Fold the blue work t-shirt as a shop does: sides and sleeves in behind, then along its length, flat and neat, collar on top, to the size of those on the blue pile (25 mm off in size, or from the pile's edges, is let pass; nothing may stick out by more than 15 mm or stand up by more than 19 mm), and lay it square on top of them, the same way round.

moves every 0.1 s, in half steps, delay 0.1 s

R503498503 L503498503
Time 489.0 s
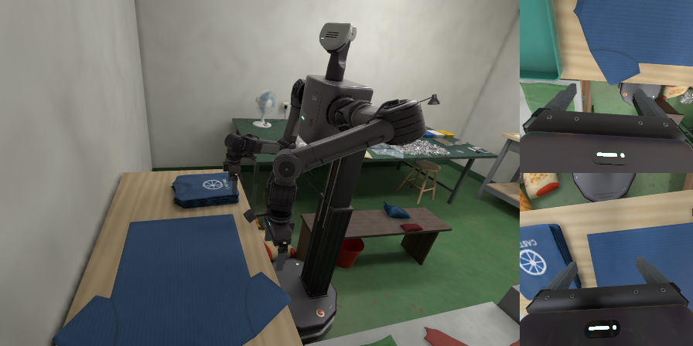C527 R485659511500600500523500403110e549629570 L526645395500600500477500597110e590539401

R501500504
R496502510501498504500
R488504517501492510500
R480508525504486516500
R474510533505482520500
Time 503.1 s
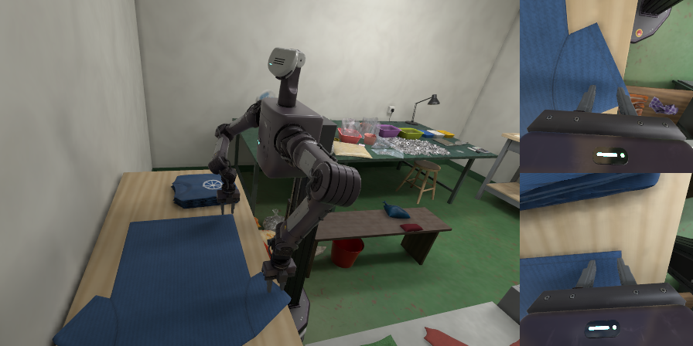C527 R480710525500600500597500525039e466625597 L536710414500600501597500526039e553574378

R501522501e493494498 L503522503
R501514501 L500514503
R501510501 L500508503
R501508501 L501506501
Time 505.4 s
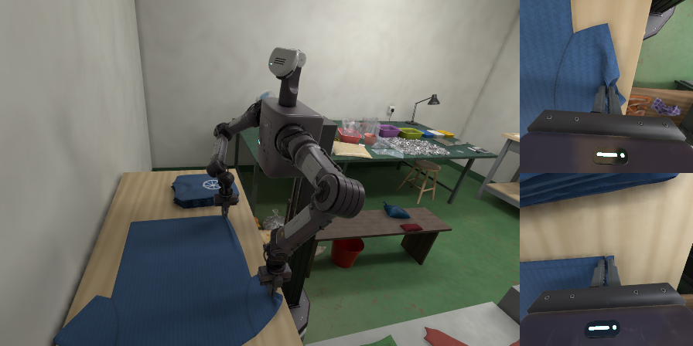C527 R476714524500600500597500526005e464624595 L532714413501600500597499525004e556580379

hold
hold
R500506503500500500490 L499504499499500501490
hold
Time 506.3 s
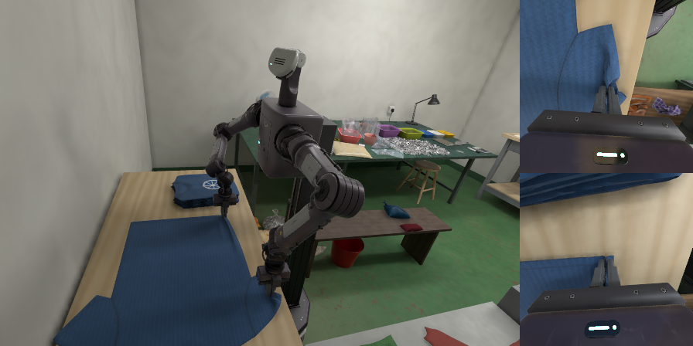C527 R475713524500600500597500526004e464624595 L531711412500600500597500525004e555577378

R496478501 L484448498
R492476500e486486494 L480442497
R490476498e480480491 L472438494
R487476498e476476490 L465438492
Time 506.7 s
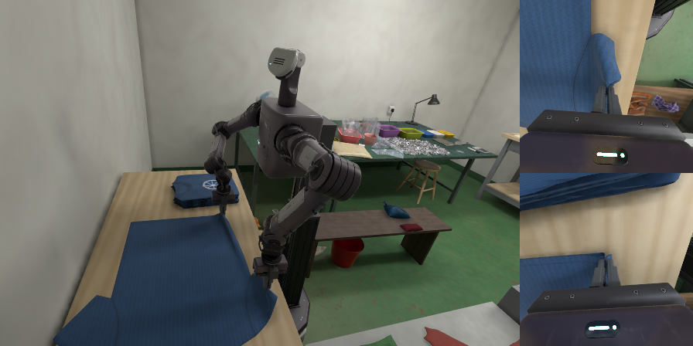C527 R473708524500600500597500526004e461621595 L526699411500600500597500525004e550564380

R486476497e473472490 L459440492
R483476497e473468490 L456444489
R483478497e475466488 L454448489
R483480497502500493500e475464485 L451450489501500496500
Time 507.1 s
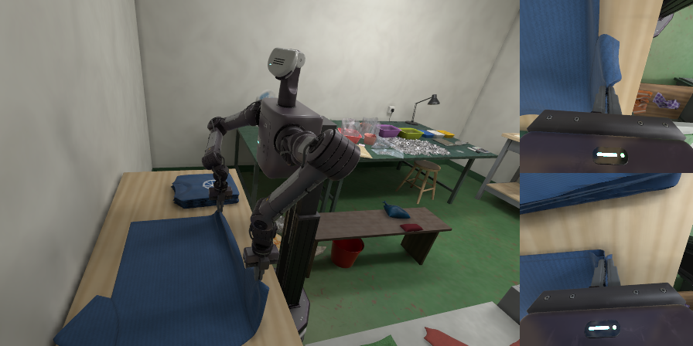C527 R469703523500600500597500526004e456614592 L516686409500600500597500525004e548554383

R483480497502500487500e475464483 L449452488502500493500
R479482495505500485500e475464480 L445458486502500493500e490504498
R477486497505500485500e475466477 L442464486503500492500e479516493
R476488495505500485500e478466477 L438472485503500492500e468524489
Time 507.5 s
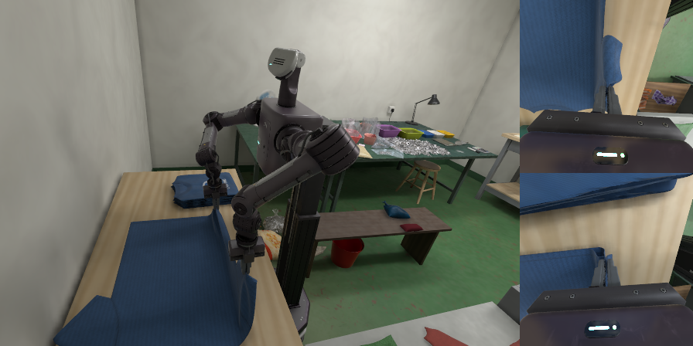C527 R465699521510599503596489526004e450606588 L503677405506600502597494525004e546554383

R476490495503502483500e481468474 L435478485502500490500e451520492
R476492495503500483500e481470471 L434484483500500492500e431506500
R475496497505500485500e482472467 L431492483502500493500e416492511
R475500497505500485500e482476461 L428502486503500492500
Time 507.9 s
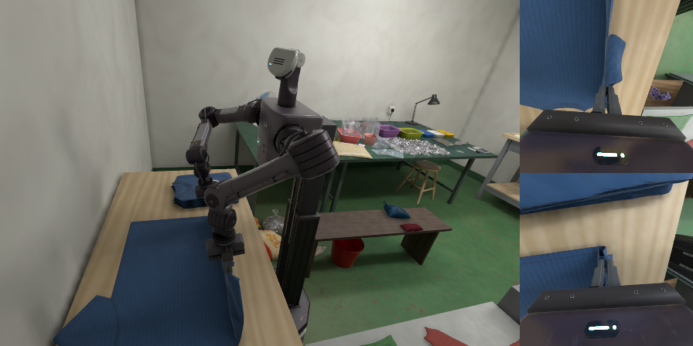C527 R459697520522597506594477525004e446600582 L489674401513599503596486525003e533555383

R476504495503500483500e484478460 L430510487503500492500
R477506497505500485500e488488459 L438516488503500494500
R480506497503500486500e491492462 L446518488501502496500
R486506497503500489500e492492463 L456520489501502496500
